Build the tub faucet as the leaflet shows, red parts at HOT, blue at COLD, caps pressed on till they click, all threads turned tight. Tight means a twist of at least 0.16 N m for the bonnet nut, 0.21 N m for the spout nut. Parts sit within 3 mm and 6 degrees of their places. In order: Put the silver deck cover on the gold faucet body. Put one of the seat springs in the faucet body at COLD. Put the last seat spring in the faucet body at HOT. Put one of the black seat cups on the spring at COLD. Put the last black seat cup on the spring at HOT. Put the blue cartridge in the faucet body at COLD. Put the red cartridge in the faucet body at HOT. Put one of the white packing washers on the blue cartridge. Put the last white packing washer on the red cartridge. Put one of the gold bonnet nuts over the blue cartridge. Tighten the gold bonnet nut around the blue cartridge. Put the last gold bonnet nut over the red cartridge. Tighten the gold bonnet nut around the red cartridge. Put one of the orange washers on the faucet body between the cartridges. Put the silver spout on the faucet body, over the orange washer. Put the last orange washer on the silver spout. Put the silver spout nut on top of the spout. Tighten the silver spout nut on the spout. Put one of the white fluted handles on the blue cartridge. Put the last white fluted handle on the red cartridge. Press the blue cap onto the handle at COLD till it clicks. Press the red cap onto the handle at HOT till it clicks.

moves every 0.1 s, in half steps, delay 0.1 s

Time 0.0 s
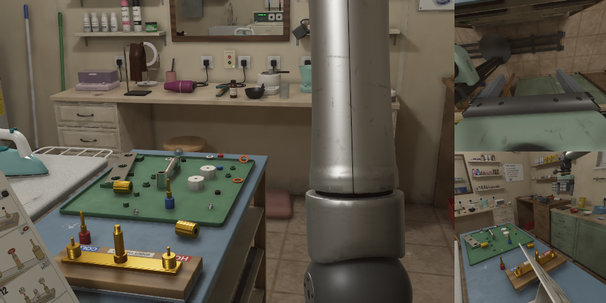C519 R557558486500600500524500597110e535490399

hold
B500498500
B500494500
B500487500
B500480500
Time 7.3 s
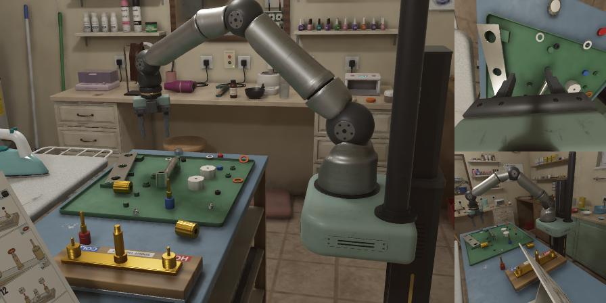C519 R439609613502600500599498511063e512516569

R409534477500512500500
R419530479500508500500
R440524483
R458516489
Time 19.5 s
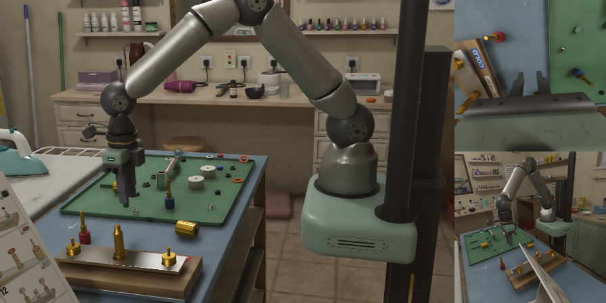C519 R440614509500600499528501596026e514507530

R491536580
R495528561e488512534
R497518543
R497512525
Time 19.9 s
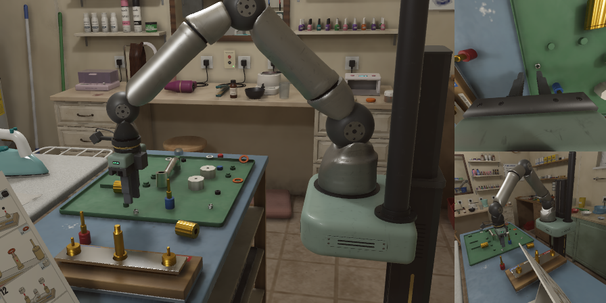C519 R439622526500600500530500596026e511509538

R498508514
R499504508
hold
hold
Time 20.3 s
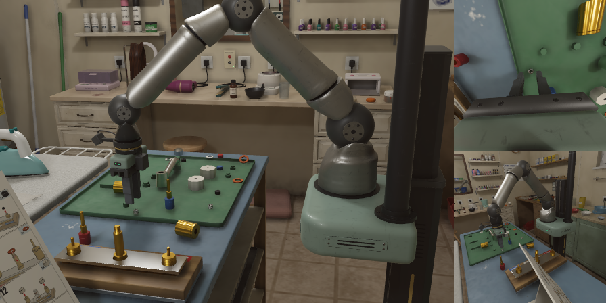C519 R438624530500600500530500596026e510510540

hold
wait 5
R504514500
R506528499
R506534499
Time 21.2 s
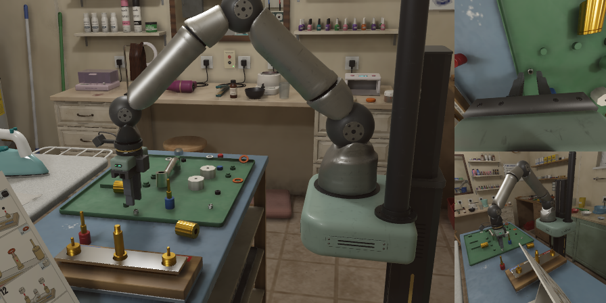C519 R439626530500600500530500596026e509511540

R504530500
R502522500
R500514500
R500508500
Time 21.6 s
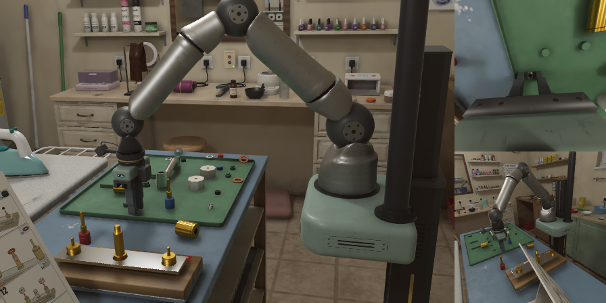C519 R439632530500600500530500596026e507513540

R500506500
hold
hold
R500500500500500500483
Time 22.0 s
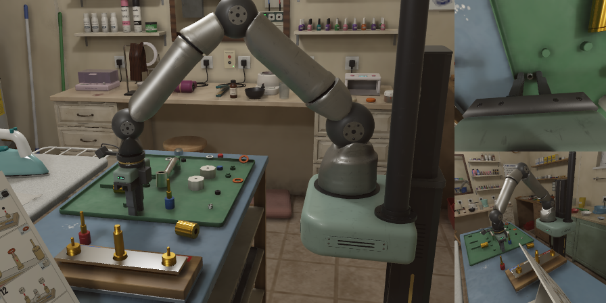C519 R439633530500600500530500596026e506514540

hold
hold
hold
hold
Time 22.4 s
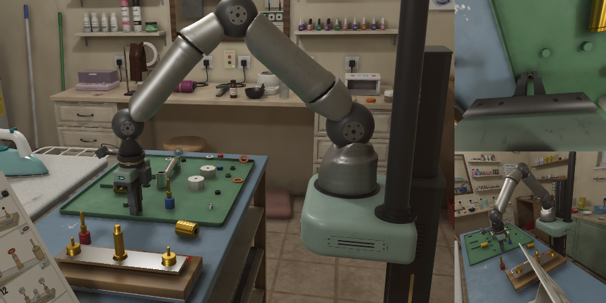C519 R439633530500600500530500596012e506514540

hold
R500484498
R497468494
R493462479
R487466457
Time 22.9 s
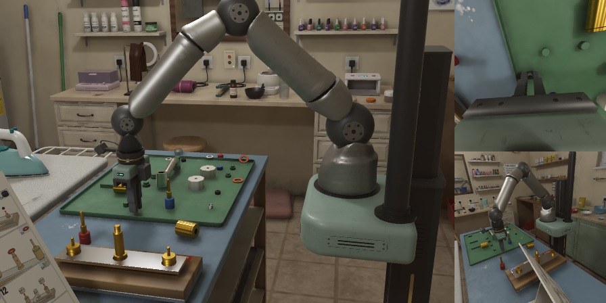C519 R439629529500600500530500596012e508512539

R482468430
R473466410
R470468401500498500500
R470470399
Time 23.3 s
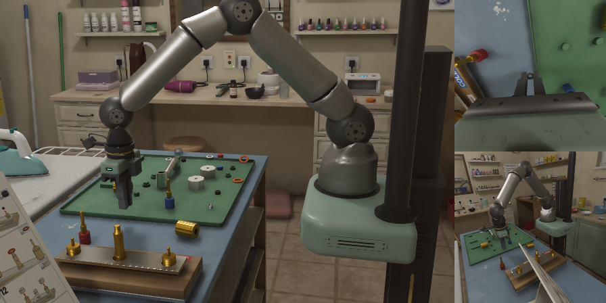C519 R435621515500600500530500596012e508512533

R470470399500498500500
R470472397500496500500
R470472397
R472472399
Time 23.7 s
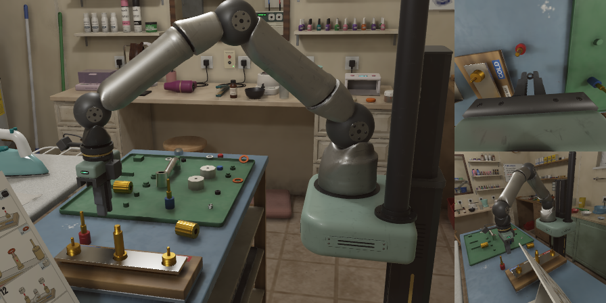C519 R429615493500600500528500596012e505517522

R473476405500498500500
R474482414
R480490434
R487496455
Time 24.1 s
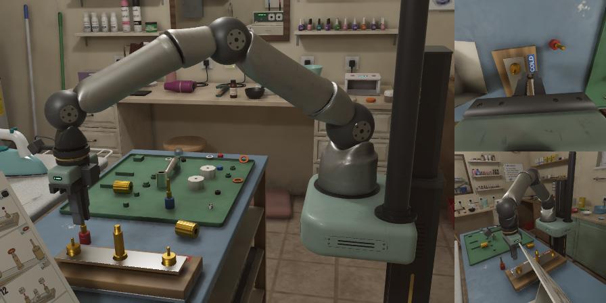C519 R423609472501600500526499596012e500526511

R493502473
R496506484
R499506494
hold
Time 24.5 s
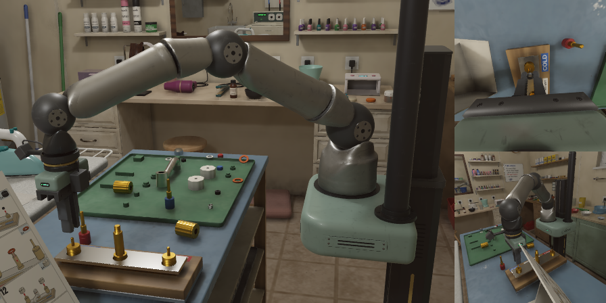C519 R421610464500600500526500596012e498531506

hold
hold
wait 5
R500512498
R500526498
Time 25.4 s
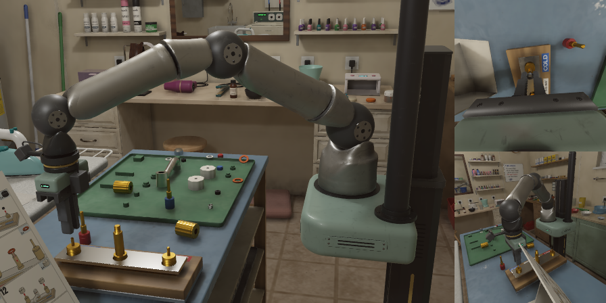C519 R421610464500600500526500596012e498531506

R500532500
R500528500
R500524500
R500518500
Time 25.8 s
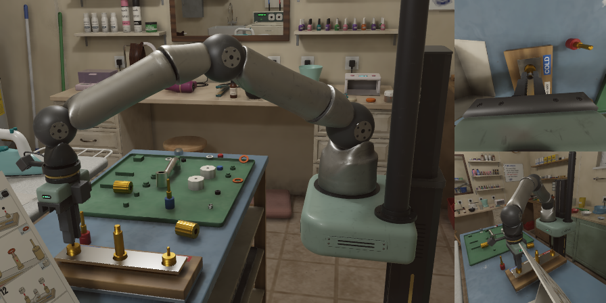C519 R421616464500600500526500596012e497533506

R500508500
hold
hold
R500500500500500500511
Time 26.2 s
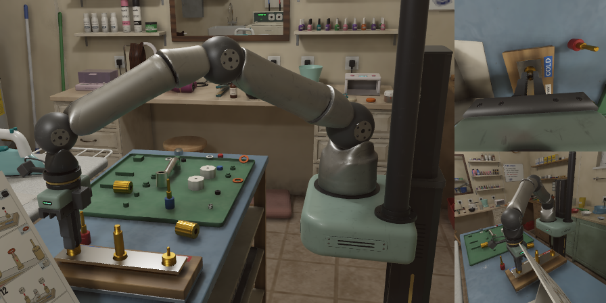C519 R421618464500600500526500596012e497534505

hold
hold
hold
R500490500
R500472500
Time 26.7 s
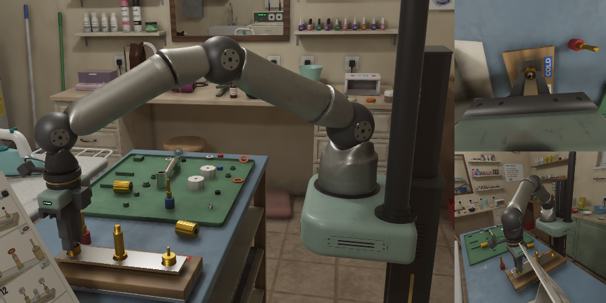C519 R421618464500600500526500596023e497534505

R504456504
R509452507500498500500
R521460522500496500500
R539476542500492500500
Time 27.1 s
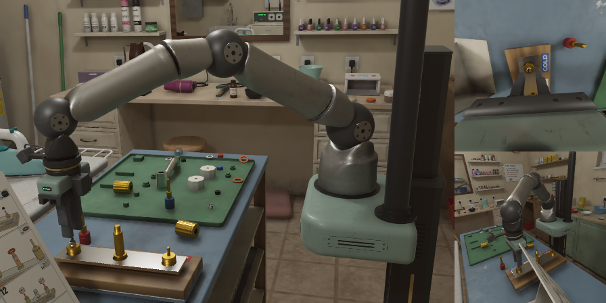C519 R422610465500600500526500597023e499530507

R555490560500484500500
R565504571500476500500
R571514576500472500503e543436559
R574520578500472500500
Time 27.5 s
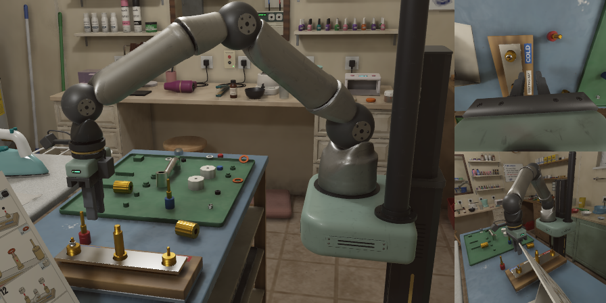C519 R433608477500600500514500599023e508515516

R574522578500470500500
R573522576500470498500
R574520578502470498500
R572522578502472498500
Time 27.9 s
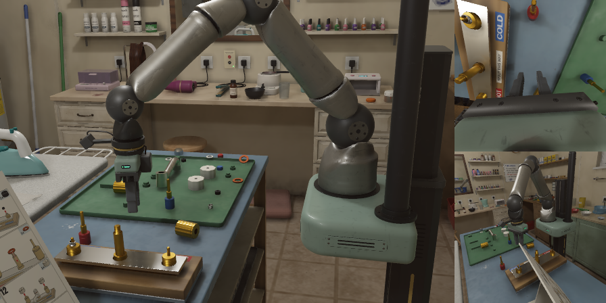C519 R449612494499600500492500600026e517504527

R573522576500472500500
R572522578500470500500
R572520578500470498500
R571522576500470498500
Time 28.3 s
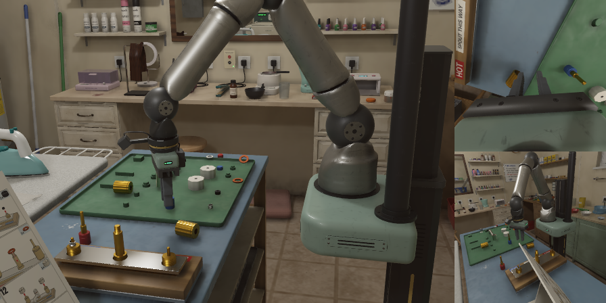C519 R467618514499600500467500594026e529496538

R569520574502474500500
R564518567502480500500
R553516554500486498500
R537512540
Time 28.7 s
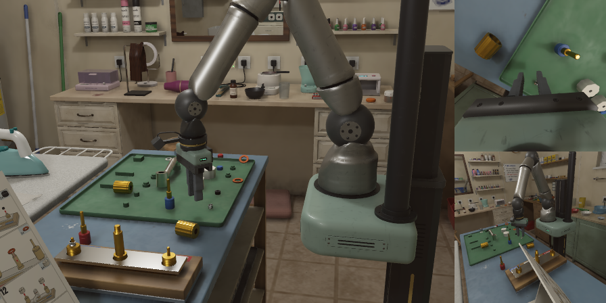C519 R480622527499600500451500587026e536493542

R523508525500498500500
R514504516
R509502509
hold
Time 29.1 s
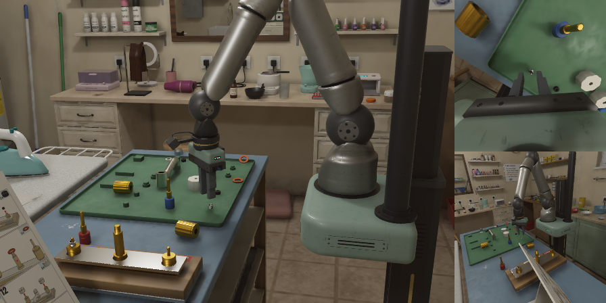C519 R486624534500600500448500586026e539492544

R500500500
hold
hold
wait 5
R502516500
